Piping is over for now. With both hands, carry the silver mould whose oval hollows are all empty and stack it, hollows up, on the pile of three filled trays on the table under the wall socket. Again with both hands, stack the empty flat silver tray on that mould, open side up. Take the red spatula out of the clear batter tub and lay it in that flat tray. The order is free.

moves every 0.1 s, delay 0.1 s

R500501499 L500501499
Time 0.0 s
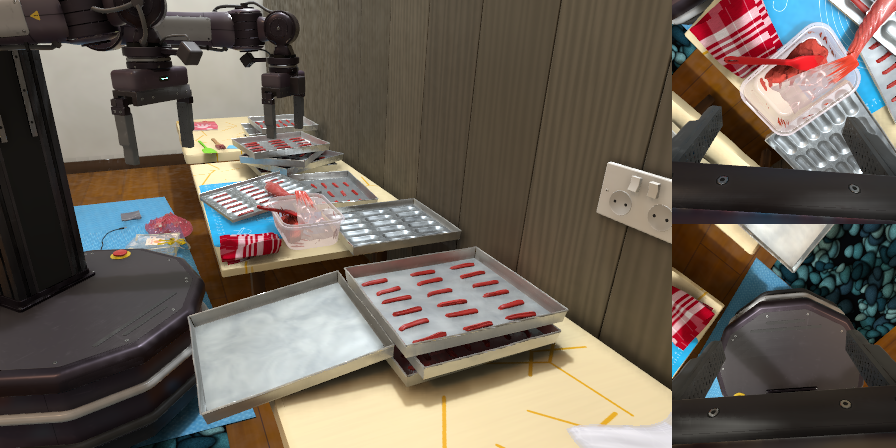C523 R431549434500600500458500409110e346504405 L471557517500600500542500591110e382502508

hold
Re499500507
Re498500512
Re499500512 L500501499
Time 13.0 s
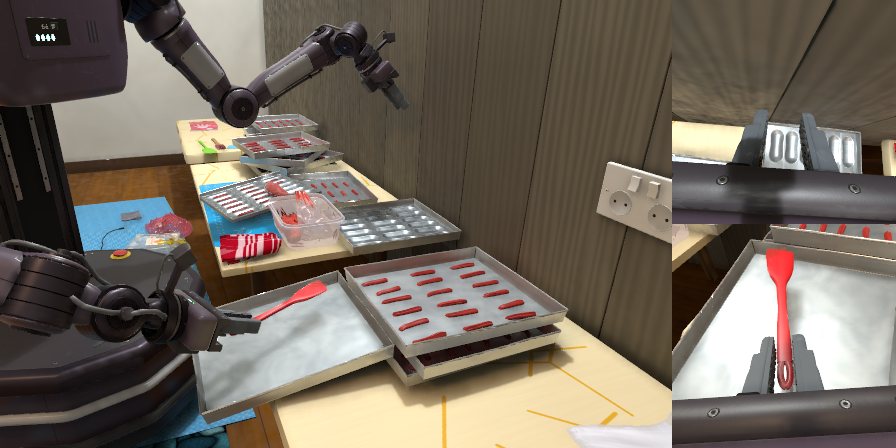C523 R469608402567546559568496427015e355544360 L544550568564576512533487407028e439546536

R500517497
R500512500
R500507500
hold
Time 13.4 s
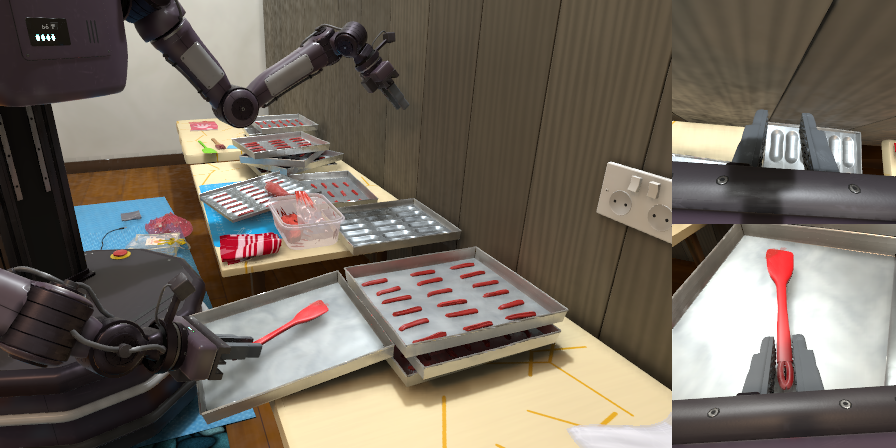C523 R469616400568545558567495426015e357545362 L544551568564576512533487407028e439546536

hold
hold
R500503499
R500505499
R500506500
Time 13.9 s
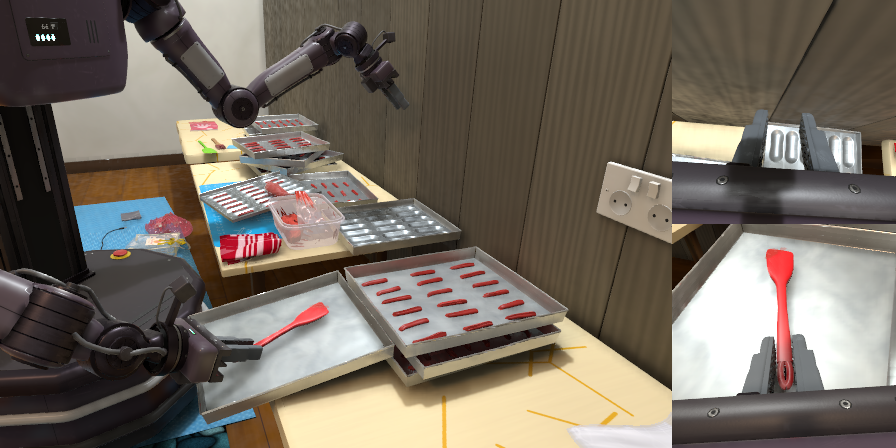C523 R469616400568545558567495426015e358546362 L544551568564576512533487407028e439546536

R499505500500500500513
R499503500
hold
hold
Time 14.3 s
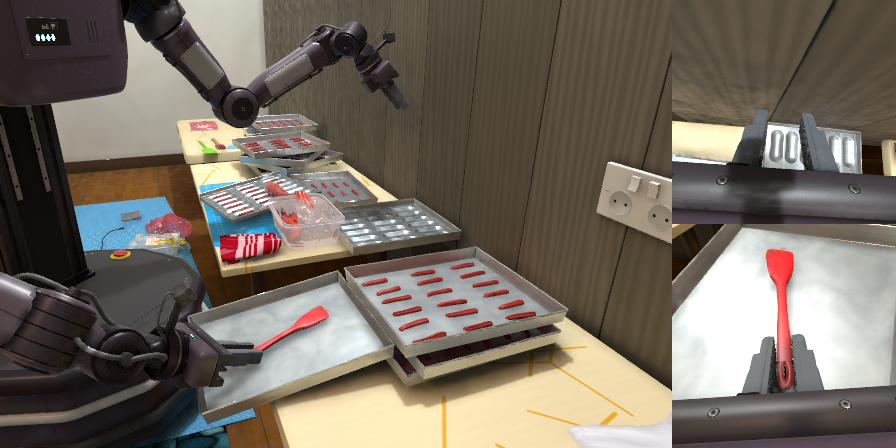C523 R469618400568545558567495426015e359546363 L544551568564576512533487407028e439546536

hold
Re500496495
Re501493492
R500501499e502492491
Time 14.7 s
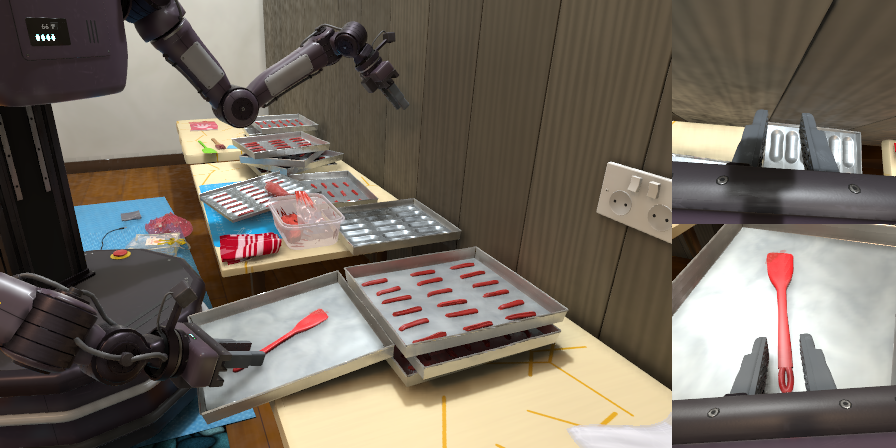C523 R469618400568545558567495426028e359545362 L544551568564576512533487407028e439546536

R499499499e499494492
R497496498e495495494 L499501500
R495491495e491494493 L498501500
R493487494e487492490
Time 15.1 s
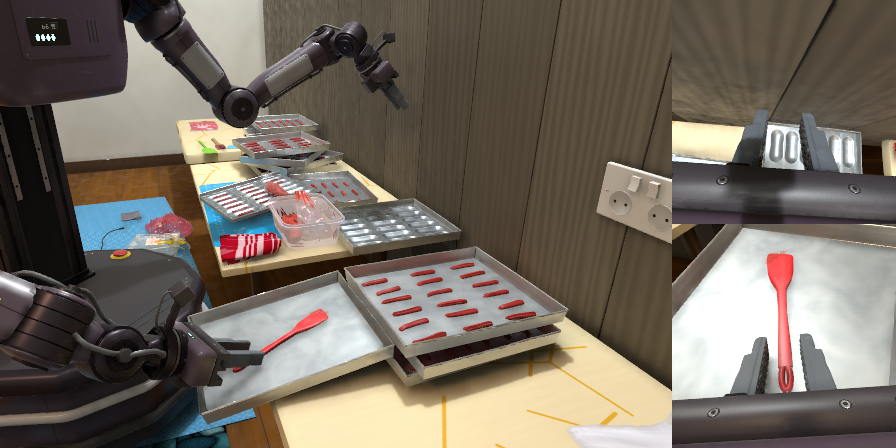C523 R469618400568545558567495426028e359543360 L544551568564576512533487407028e439546536

R494483497501501500500 L499501500
R498479504501501501500
R505477515501502502500
R512476525502503503500
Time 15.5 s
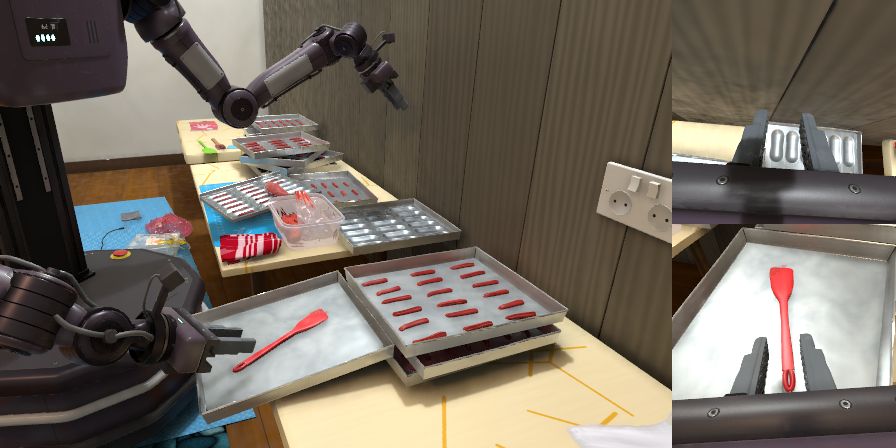C523 R466610399568545558566496425028e354540356 L544551568564576512533487407028e439546536

R518476534502503504500
R522476538502504504500
R523475540503505504500
R522475540503504504500
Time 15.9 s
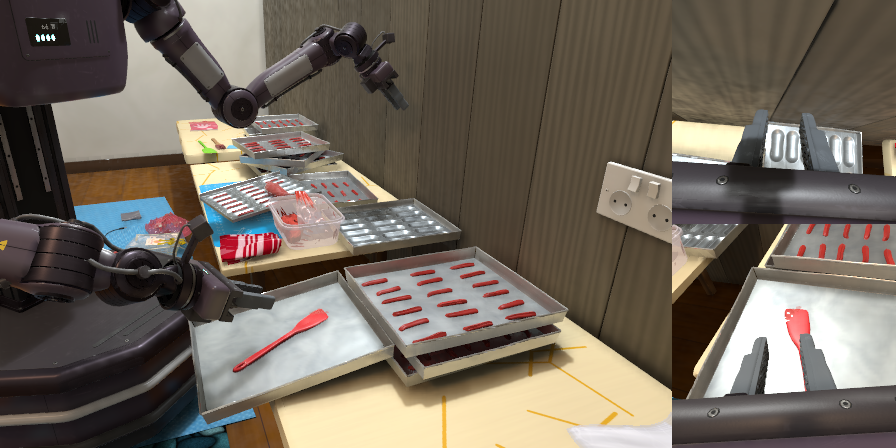C523 R474599413568548555562502422028e356543359 L544551568564576512533487407028e439546536

R522475540502504504500
R522476540502504505500
R522475540502504505500
R523476540502505504500
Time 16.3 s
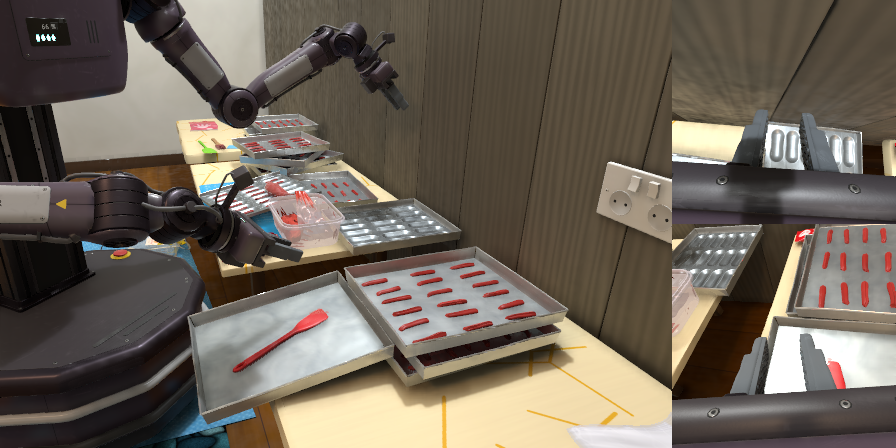C523 R484587431568550553557509418028e366547366 L544551568564576512533487407028e439546536

R522476540502505504500e533503522
R522475540502505504500e535500523
R522475540502504504500
R522475540503504504500
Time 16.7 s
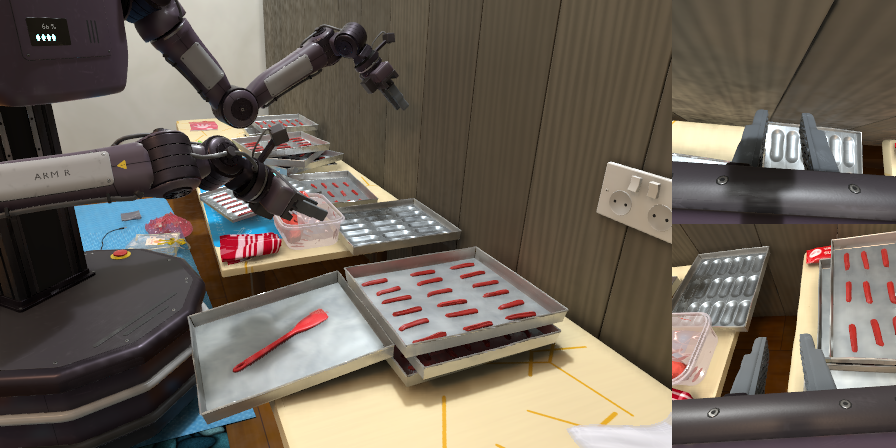C523 R494576449569554549549515414028e380549376 L544551568564576512533487407028e439546536

R522475540503505504500
R522475540502505504500
R522475540502505503500
R522475540502505503500
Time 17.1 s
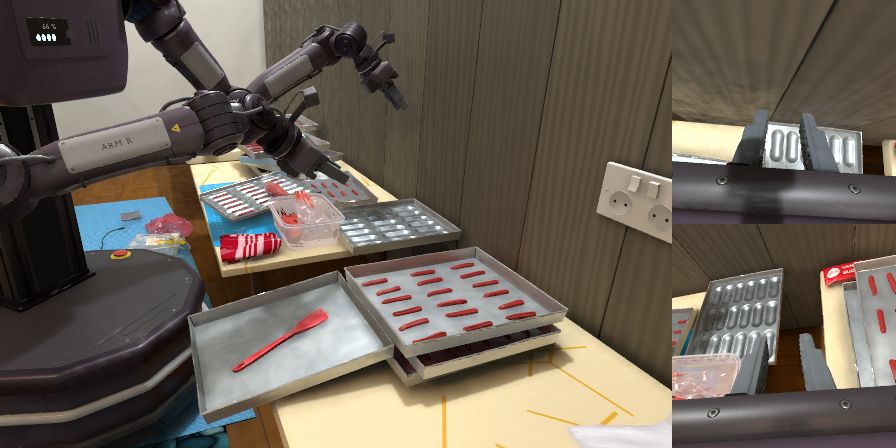C523 R504565468568556546542522412028e395547391 L544551568564576512533487407028e439546536

R520477536502504503500
R517479532502504503500e527478528
R512485523501503502500e524478517
R508490515501502501500e518481508
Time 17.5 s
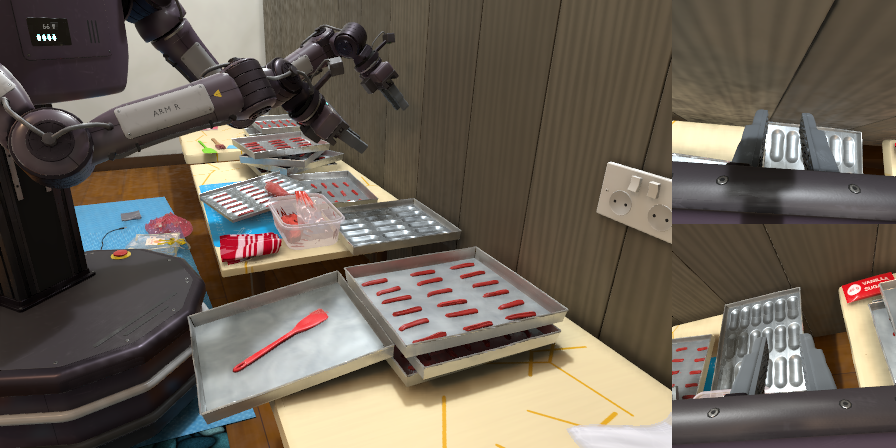C523 R513555484568559543535526410028e407539405 L544551568564576512533487407028e439546536

R503496507e511487504
hold
R499500500
hold
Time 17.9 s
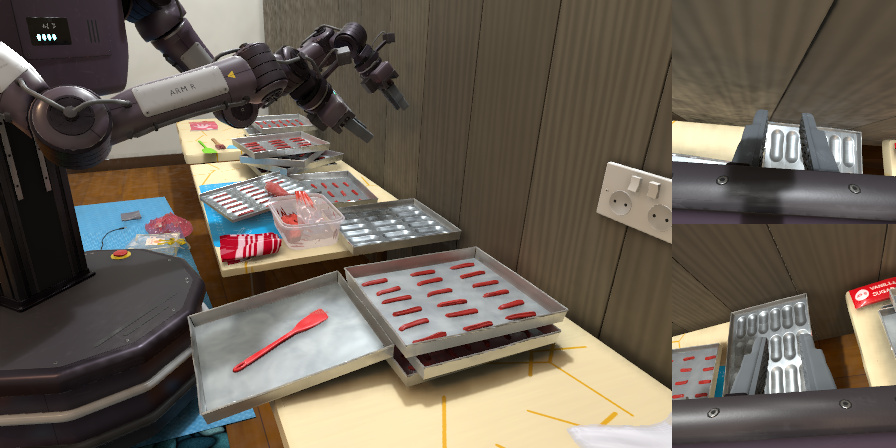C523 R515552489569559542533527409028e412534407 L544551568564576512533487407028e439546536

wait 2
R499501499 L499501500
R499504499e502502502 L499504500e504502499
R499509500e502507503 L499508499e504507499
R499514500e502511503 L499513499e504512500
